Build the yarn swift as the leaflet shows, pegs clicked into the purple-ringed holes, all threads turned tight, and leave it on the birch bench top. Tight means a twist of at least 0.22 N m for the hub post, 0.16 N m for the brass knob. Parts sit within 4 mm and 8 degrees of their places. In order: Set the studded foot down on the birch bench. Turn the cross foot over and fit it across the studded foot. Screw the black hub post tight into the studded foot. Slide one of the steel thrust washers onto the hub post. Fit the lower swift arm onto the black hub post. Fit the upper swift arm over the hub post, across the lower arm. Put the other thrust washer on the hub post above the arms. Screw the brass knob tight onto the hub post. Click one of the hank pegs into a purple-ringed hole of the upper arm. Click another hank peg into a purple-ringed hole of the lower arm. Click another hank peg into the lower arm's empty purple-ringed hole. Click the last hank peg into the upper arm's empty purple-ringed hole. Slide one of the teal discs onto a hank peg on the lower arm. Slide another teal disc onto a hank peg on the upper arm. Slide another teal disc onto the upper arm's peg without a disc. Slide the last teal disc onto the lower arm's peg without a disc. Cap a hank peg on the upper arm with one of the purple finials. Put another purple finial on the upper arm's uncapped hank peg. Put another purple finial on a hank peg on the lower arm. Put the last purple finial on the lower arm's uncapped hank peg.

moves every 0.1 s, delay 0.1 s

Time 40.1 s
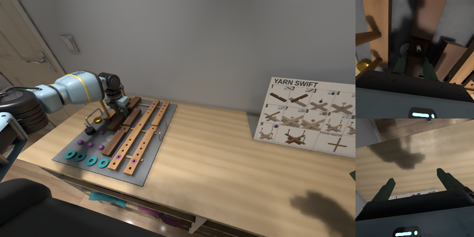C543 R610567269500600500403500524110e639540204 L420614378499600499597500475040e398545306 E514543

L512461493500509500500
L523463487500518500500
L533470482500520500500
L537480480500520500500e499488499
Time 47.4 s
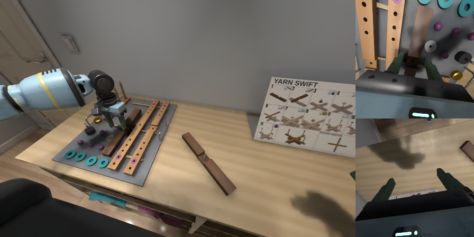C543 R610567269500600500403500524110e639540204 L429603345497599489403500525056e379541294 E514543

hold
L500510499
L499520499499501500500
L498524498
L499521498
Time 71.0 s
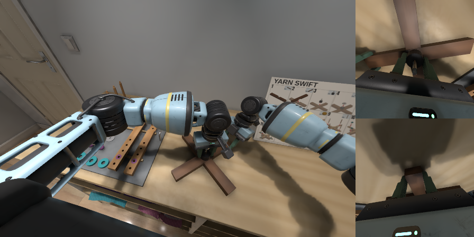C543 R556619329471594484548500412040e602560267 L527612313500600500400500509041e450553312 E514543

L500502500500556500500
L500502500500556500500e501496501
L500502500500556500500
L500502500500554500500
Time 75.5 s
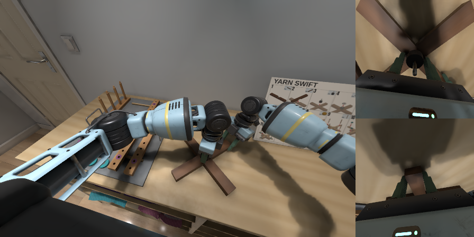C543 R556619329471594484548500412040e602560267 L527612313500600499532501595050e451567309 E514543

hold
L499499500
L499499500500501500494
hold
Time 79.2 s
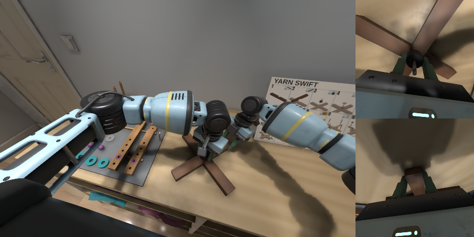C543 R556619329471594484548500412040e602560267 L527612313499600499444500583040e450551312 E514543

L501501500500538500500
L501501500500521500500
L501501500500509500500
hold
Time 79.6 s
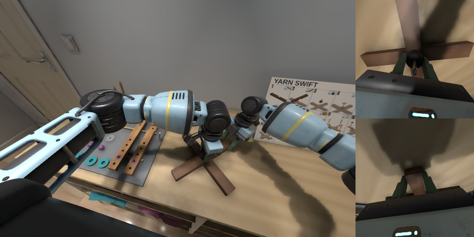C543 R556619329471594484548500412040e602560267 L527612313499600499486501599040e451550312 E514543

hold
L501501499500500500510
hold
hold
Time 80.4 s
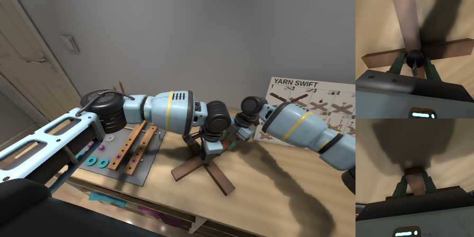C543 R556619329471594484548500412040e602560267 L527612313499600499487501599050e451550312 E514543

L500500500500446500500e499501500
L500500500500444500500
L500500500500444500500
L500501499500445500500
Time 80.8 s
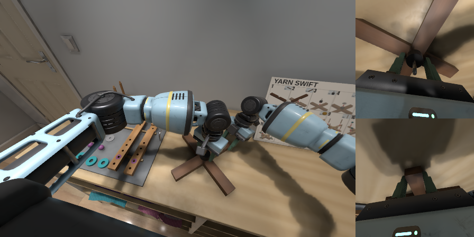C543 R556619329471594484548500412040e602560267 L527612313500600499418500557050e450552312 E514543

L499500500500444500500e500501500
L500500500500444500500
L500500500500444501500
L500500500500445501500
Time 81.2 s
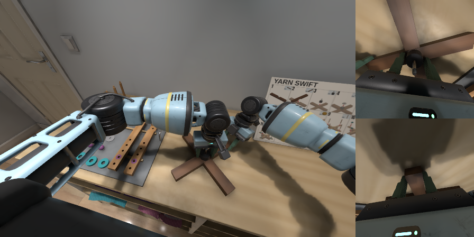C543 R556619329471594484548500412040e602560267 L527612313500600499401500488050e450553312 E514543

L500500500500444500500e500502500
L500500500500444500500
L500500500500444500500
L500500500500445500500
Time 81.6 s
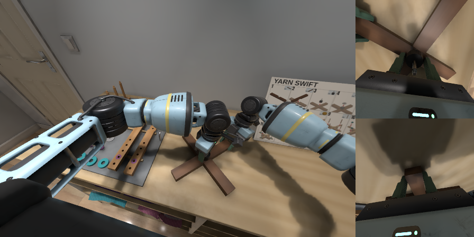C543 R556619329471594484548500412040e602560267 L527612313499600499442499419050e450555312 E514543

L500500500500444500500e500503499
L500500500500444501500
L500500500500444501500
L500501500500444500500e500505500
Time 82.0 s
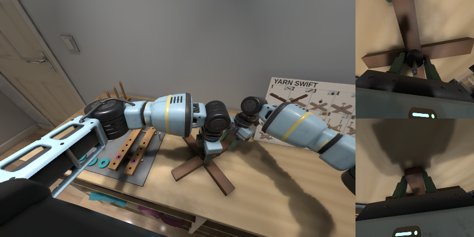C543 R556619329471594484548500412040e602560267 L527613313499600499531500405050e451558311 E514543

L500500500500445500500
L500499500500444500500
L500499500500444500500
L500501500500444500500e500505499
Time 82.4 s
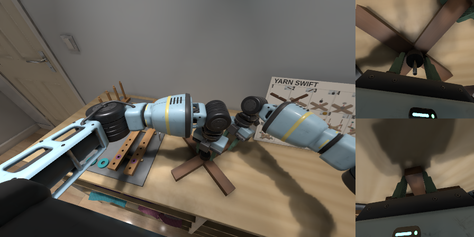C543 R556619329471594484548500412040e602560267 L527612313499600499591500458050e450560311 E514543

L500501500500444500500
L500500500500445500500
L500500499500445500500
L500500500501444500500e501506498
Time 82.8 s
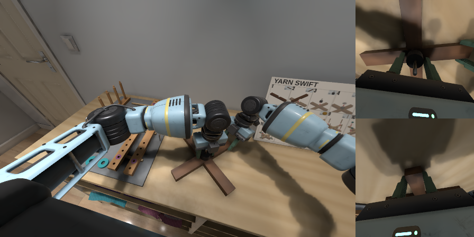C543 R556619329471594484548500412040e602560267 L527612313500600499592501539050e450563310 E514543

L500500500500444501500
L500499500500448500500
L500501499500462500500
L500500500500479500500
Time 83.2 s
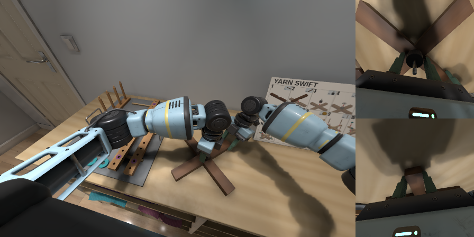C543 R556619329471594484548500412040e602560267 L527612313499600499545501589050e451566309 E514543

L500500500500492500500e500498501
L500500500
hold
L500500500500500500494
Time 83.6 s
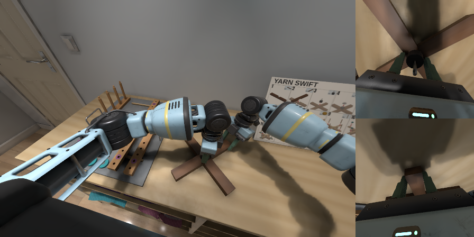C543 R556619329471594484548500412040e602560267 L527612313499600499527501596050e451566309 E514543

L500500500
L500500500500500500494
hold
L500500500500500500494
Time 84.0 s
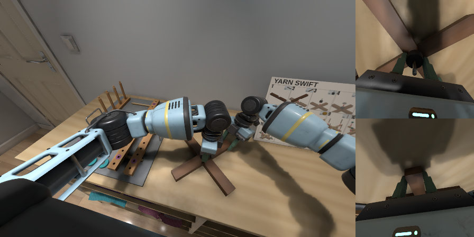C543 R556619329471594484548500412040e602560267 L527612313499600499527501596042e451566309 E514543

hold
L500500500500504500500
L500500500500523500500
L500500500500544500500
L500500500500554499500e498490503
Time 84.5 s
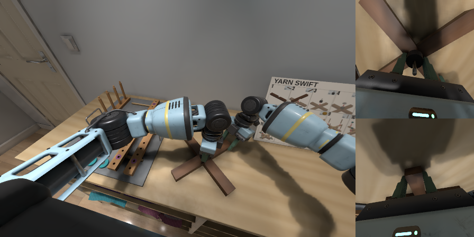C543 R556619329471594484548500412040e602560267 L527612313499600499540501592041e451565309 E514543

L500500500500556499500
L500500500500556500500
L500500500500556500500
L500500499500556500500e500492502
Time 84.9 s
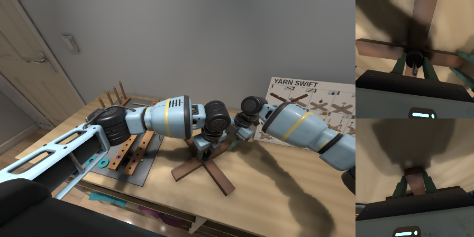C543 R556619329471594484548500412040e602560267 L527612313499600500594501534041e450562310 E514543

L500500499500555500500
L500500499500556500500
L500500500500556500500
L500500500499556500500e500492501
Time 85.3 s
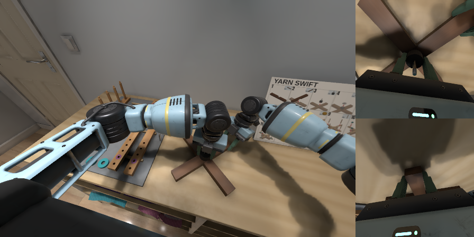C543 R556619329471594484548500412040e602560267 L527612313500600500589500454041e450559311 E514543

L500500500499556500500
L499500500500556500500
L499500500500556500500
L499500500499555500500e500495501
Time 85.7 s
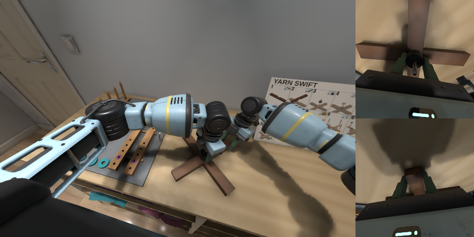C543 R556619329470594484548500412040e602560267 L527613313500600500516500401041e450557312 E514543

L500500500499556500500
L500500500500556500500
L500500500500556500500e500494501
L500500500500556500500
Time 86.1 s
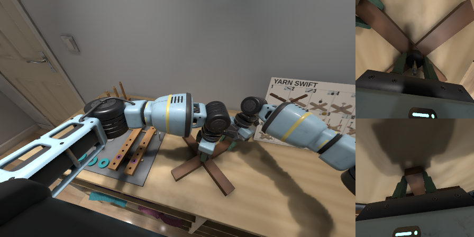C543 R556619329471594484548500412040e602560267 L527613313500600499446499416041e450556312 E514543

L500500500500556500500
L500500500500556500500
L500500500500556500500e501494501
L500500500500556500500
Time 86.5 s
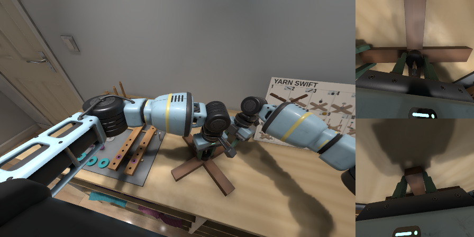C543 R556619329471594484548500412040e602560267 L527613313500600499400500493041e450553312 E514543

L500500500500556500500
L500500500500556500500
L500500500500556500500e501495500
L500500500500556500500
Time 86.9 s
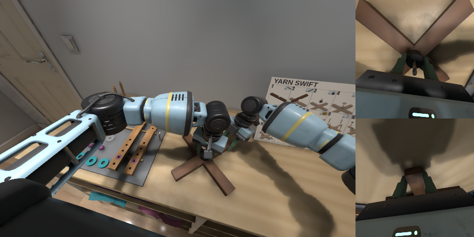C543 R556619329471594484548500412040e602560267 L527612313499600499428500569041e450551312 E514543

L500500500500553500500
L500500500500538500500
L500500500500521500500
L500500500500509500500
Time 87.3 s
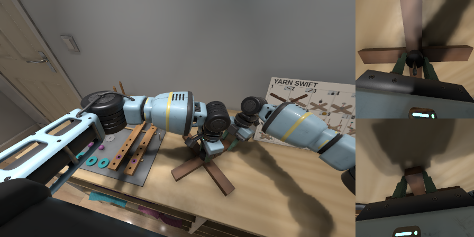C543 R556619329471594484548500412040e602560267 L527613313499600499484501599041e450551312 E514543

hold
hold
L500500500500500500510
L500500500500500500509
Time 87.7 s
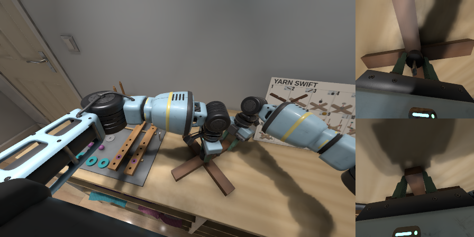C543 R556619329471594484548500412040e602560267 L527613313499600499489501599041e450551312 E514543

hold
hold
L500500500500496500500
L500500500500477500500e500499500
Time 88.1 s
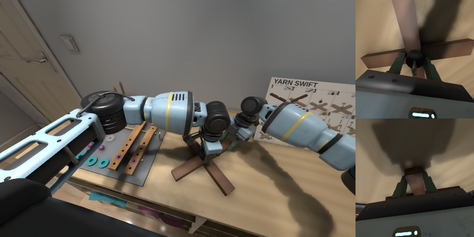C543 R556619329471594484548500412040e602560267 L527613313499600499489501599050e450551312 E514543

L500500500500456500500
L500500500500446500500
L500500500500444500500e500501500
L500500500500444500500
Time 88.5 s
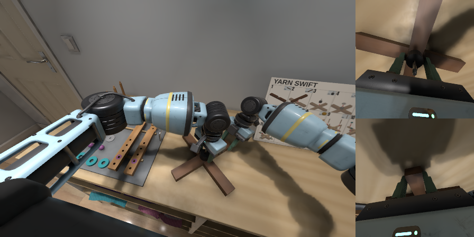C543 R556619329471594484548500412040e602560267 L527613313499600499440500580050e450552312 E514543

L500500500500444500500
L500500500500444501500
L500500500500444501500e501501500
L500500500500444500500
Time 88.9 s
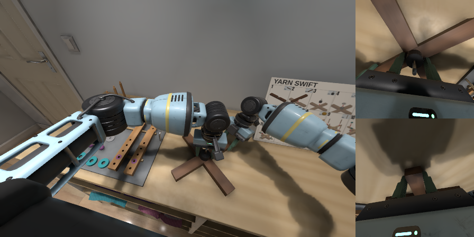C543 R556619329471594484548500412040e602560267 L527613313499600499400499499050e450553312 E514543

L500500500501445500500
L500500500500444500500
L500500499500444500500e500502500
L500500500500444500500
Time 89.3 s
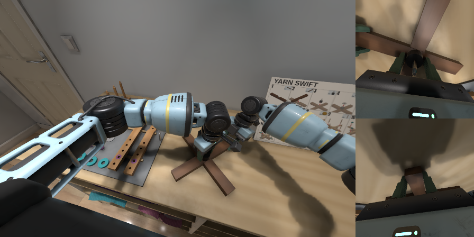C543 R556619329471594484548500412040e602560267 L527613313500600499426499433050e450555312 E514543

L500500500500444500500
L500500500500444500500
L500500500500444500500e501503499
L500500500500444500500
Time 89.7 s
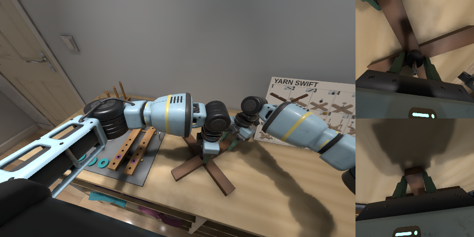C543 R556619329471594484548500412040e602560267 L527612313500600500510500401050e450557311 E514543

L500500500500444500500
L500500500500445500500e501505499
L500500500500445500500
L500500500500444500500
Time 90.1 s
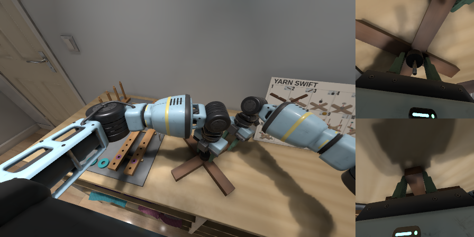C543 R556619329471594484548500412040e602560267 L527613313499600500580500440050e450559311 E514543

L500500500500444500500e500505499
L500500500500444500500
L500500500500444500500
L500500500500444500500e500507498
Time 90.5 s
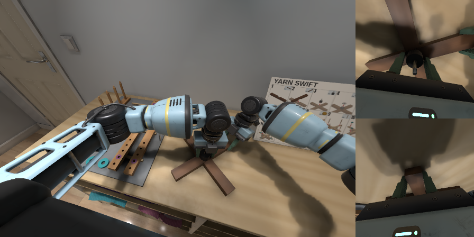C543 R556619329471594484548500412040e602560267 L527612313499600500600501509050e450561311 E514543

L500500500500445500500
L500500500500445500500
L500501500500447500500e500507498
L500500500500462500500
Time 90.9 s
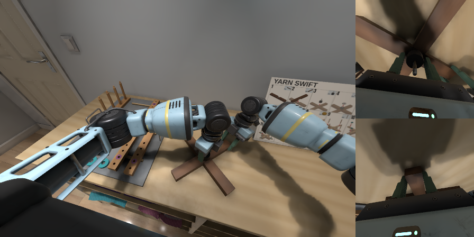C543 R556619329471594484548500412040e602560267 L527613313499600499561501579050e451565310 E514543

L500500500500479500500
hold
L500500500500498500500
hold
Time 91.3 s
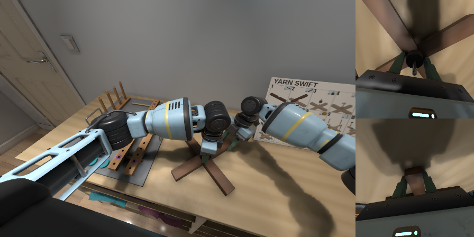C543 R556619329471594484548500412040e602560267 L527613313499600499527501596050e451566309 E514543

L500500500500500500494
hold
L500500500500500500494
hold
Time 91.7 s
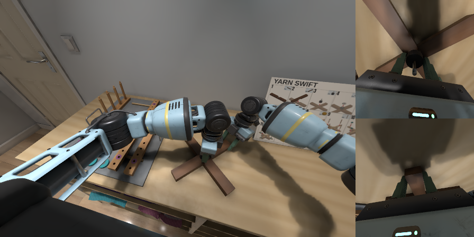C543 R556619329471594484548500412040e602560267 L527613313499600499526501596041e451566309 E514543

L500500500500500500494
hold
L500500500500513500500
L500500500500535500500
L500500500500550500500e499491503
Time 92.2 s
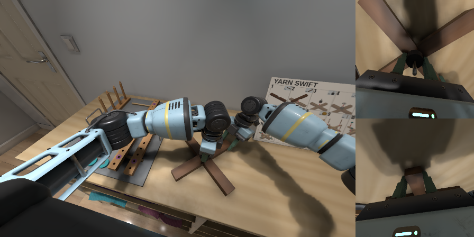C543 R556619329471594484548500412040e602560267 L527613313499600499548501588041e451566309 E514543

L500500500500555500500
L500500499500555500500
L500500499500556500500e499491502
L500500499500556500500
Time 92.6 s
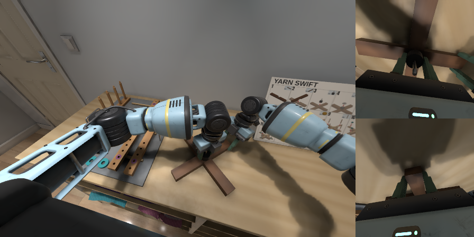C543 R556619329471594484548500412040e602560267 L527613313499600499597501525041e450562310 E514543

L500500499500556500500
L500500500500556500500
L500500500500556500500e499492502
L500500500499555500500
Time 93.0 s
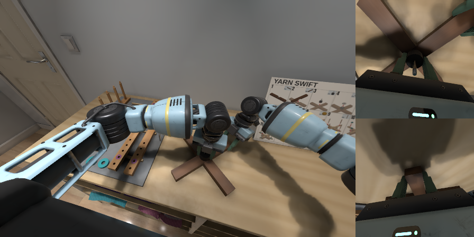C543 R556619329471594484548500412040e602560267 L527613313499600500584500445041e450559311 E514543

L500500500499556500500
L500500500500556500500
L500500500500556500500e499493501
L499500500499556500500
